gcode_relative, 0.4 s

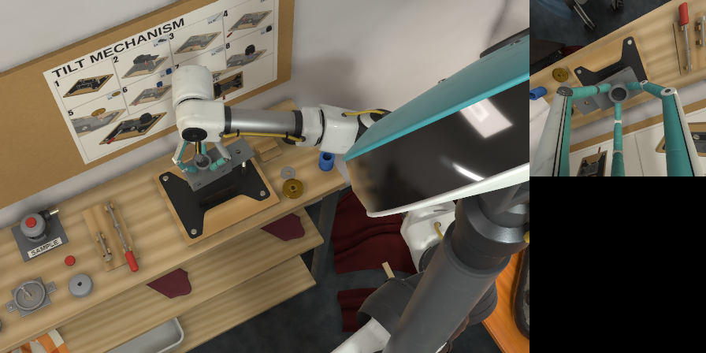R 619 -119 162, 0 0 -100, 90 43 0, 33, tips 0 -21 199, 21 13 199, -20 12 199. Base. Camera -82 255 1610, 36 -28 -89, -62 -79 0

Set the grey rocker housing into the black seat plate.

G91 G1 X-1.0 Y-3.9 Z-15.3 A0.1 B0.2 C-2.7 S18.7
